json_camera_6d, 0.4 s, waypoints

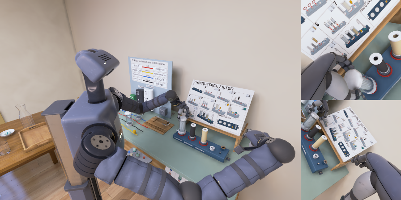R 443 213 662, 28 68 68, 10 -72 68, 96, tips 15 -12 123, 21 106 124, 4 106 125, -13 107 122, -28 104 102. L 236 130 1070, 3 91 41, -86 23 -46, 51, tips 15 -13 125, 24 -79 126, 6 -79 125, -10 -40 66, -21 -39 60. Base. Camera 742, -3 -91 -41
{"right": {"position": [0.443, 0.213, 0.662], "rotation": [-0.954, 0.122, 0.273, 0.103, -0.724, 0.682], "gripper": 0.096, "thumb": [0.015, -0.012, 0.123], "index": [0.021, 0.106, 0.124], "middle": [0.004, 0.106, 0.125], "ring": [-0.013, 0.107, 0.122], "little": [-0.028, 0.104, 0.102]}, "left": {"position": [0.236, 0.130, 1.070], "rotation": [0.517, 0.333, -0.788, -0.855, 0.233, -0.463], "gripper": 0.051, "thumb": [0.015, -0.013, 0.125], "index": [0.024, -0.079, 0.126], "middle": [0.006, -0.079, 0.125], "ring": [-0.010, -0.040, 0.066], "little": [-0.021, -0.039, 0.060]}, "base": [0.000, 0.000, 0.000]}

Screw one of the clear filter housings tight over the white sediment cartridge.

{"right": {"position": [0.442, 0.213, 0.662], "rotation": [-0.954, 0.122, 0.273, 0.102, -0.724, 0.682], "gripper": 0.096, "thumb": [0.015, -0.012, 0.123], "index": [0.021, 0.106, 0.124], "middle": [0.004, 0.106, 0.125], "ring": [-0.013, 0.107, 0.122], "little": [-0.028, 0.104, 0.102]}, "left": {"position": [0.236, 0.130, 1.071], "rotation": [0.338, 0.375, -0.863, -0.941, 0.163, -0.298], "gripper": 0.031, "thumb": [0.017, -0.039, 0.120], "index": [0.022, -0.066, 0.124], "middle": [0.006, -0.066, 0.123], "ring": [-0.010, -0.040, 0.063], "little": [-0.021, -0.039, 0.057]}, "base": [0.000, 0.000, 0.000]}
